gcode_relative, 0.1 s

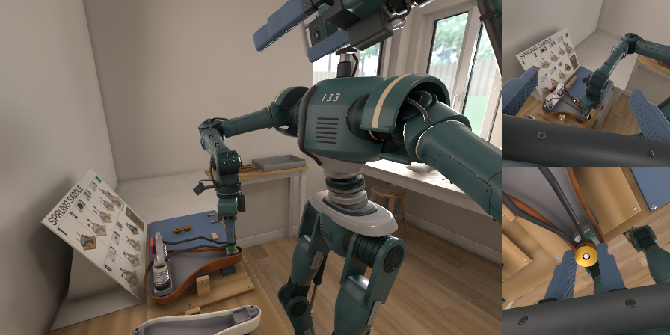R 377 -13 117, 0 1 -100, -38 -92 -1, 26. L 348 245 549, 37 -87 -32, -92 -38 -2, 110. Base. Camera 538 553 480, -36 -89 -28, -92 38 -2

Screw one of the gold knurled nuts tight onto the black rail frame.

T1 G91 G1 X0.0 Y0.0 Z0.0 A0.1 B0.3 C-11.5 S15.1
